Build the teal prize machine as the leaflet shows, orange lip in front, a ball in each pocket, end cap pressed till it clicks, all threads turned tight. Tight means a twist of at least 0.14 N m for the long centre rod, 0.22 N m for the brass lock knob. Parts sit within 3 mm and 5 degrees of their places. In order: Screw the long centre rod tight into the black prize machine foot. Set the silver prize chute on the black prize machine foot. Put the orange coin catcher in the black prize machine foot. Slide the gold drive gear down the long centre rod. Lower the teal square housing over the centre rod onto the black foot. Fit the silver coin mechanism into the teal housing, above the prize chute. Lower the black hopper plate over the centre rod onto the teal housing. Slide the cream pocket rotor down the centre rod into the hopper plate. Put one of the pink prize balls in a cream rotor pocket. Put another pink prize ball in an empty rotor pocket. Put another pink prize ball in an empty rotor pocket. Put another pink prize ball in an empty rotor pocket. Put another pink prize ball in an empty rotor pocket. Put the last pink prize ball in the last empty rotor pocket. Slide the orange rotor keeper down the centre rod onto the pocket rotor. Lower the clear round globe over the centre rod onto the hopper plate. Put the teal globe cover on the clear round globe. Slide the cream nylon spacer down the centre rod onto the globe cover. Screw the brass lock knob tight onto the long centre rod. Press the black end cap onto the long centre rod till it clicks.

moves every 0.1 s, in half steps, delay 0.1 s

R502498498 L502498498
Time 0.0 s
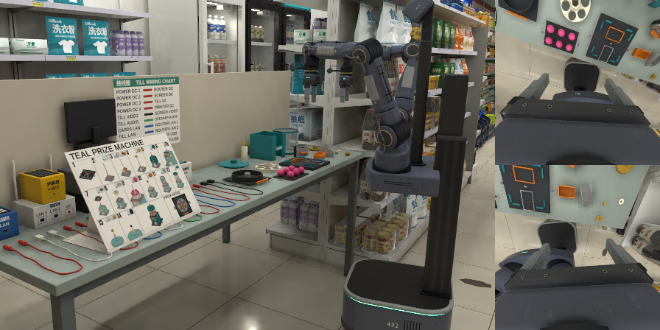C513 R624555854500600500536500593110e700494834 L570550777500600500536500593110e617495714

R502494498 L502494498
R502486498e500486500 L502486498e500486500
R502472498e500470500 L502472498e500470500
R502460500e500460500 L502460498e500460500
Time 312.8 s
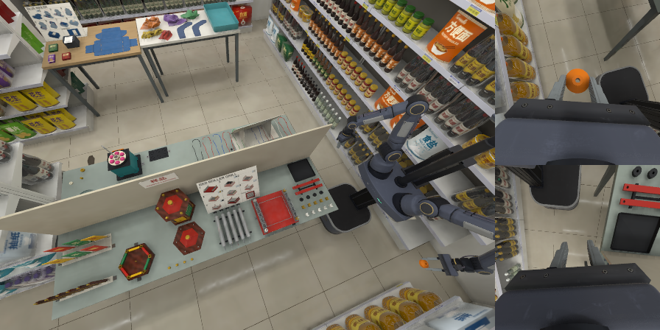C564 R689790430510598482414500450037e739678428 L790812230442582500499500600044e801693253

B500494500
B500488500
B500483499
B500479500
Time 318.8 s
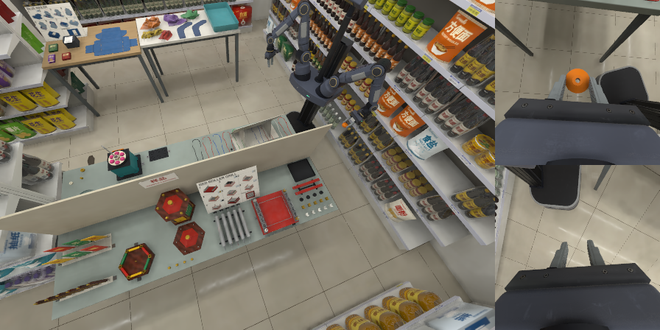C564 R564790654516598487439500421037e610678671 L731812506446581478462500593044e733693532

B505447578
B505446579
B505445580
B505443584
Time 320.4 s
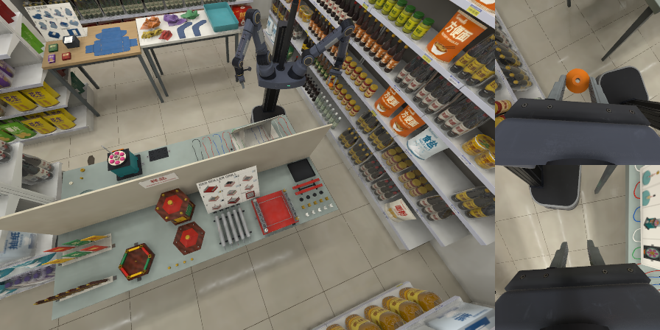C564 R501790578520598506529500404037e515678626 L719812629487582444403500523044e699693646

B503462556
B502465550
B502470543
B501475536
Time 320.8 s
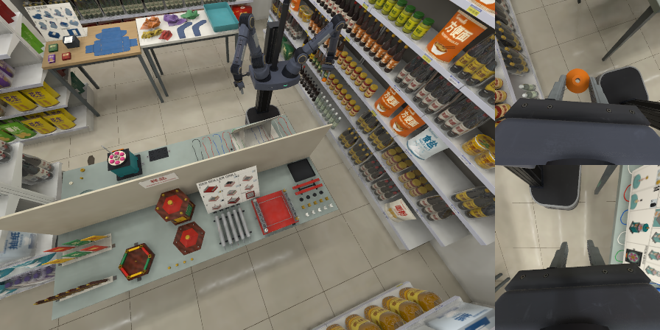C564 R499790562519598509543500410037e505678611 L707812645496582442400500508044e685693659

B501479531
B501483524
B501488518
B500493510
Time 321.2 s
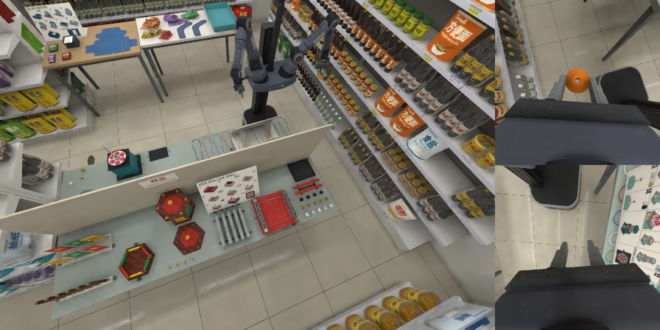C564 R499790554518598510549500413037e501678603 L700812653500582442400500500044e677693664

hold
B500498500
B501495500
B501491500
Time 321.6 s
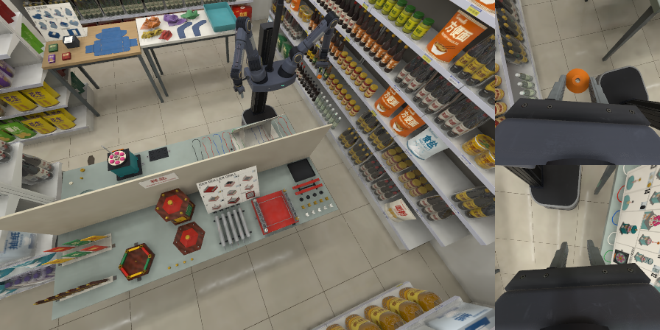C564 R499790553518598510550500413037e500678602 L699812653500582442400500500044e675693665

B501487500
B502483500
B503480500
B503476500
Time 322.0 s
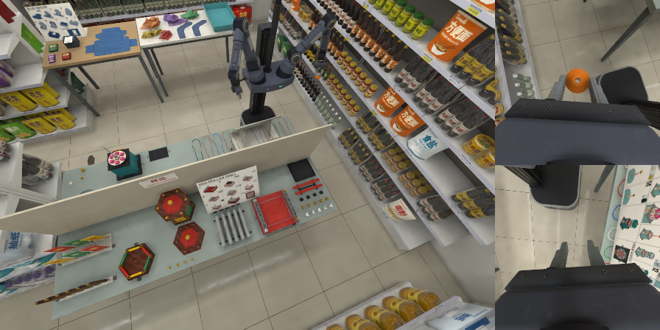C564 R492790550518598510550500413037e494678599 L692812650500582442400500500044e669693661

B503472500
B503469500
B504466500
B504463500
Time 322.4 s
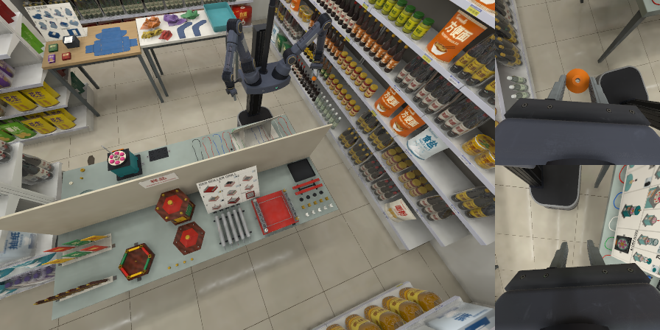C564 R481790544518598510550500413037e482678593 L680812644500582442400500500044e657693655

B505460500
B505457500
B505453500
B505450500
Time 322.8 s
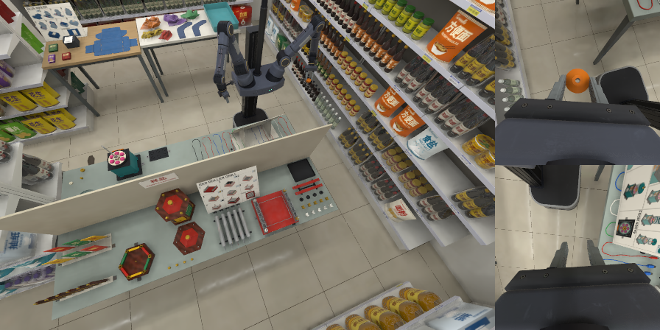C564 R464790536518598510550500413037e465678585 L664812636500582442400500500044e640693647

B506448500
B506446500
B507443501
B507440501
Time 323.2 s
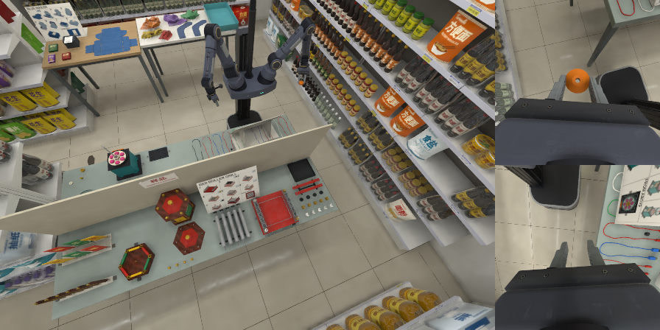C564 R443790525518598510550500413037e444678574 L643812625500582442400500499044e619693637

B507437500
B507437500
B508433500
B508431500
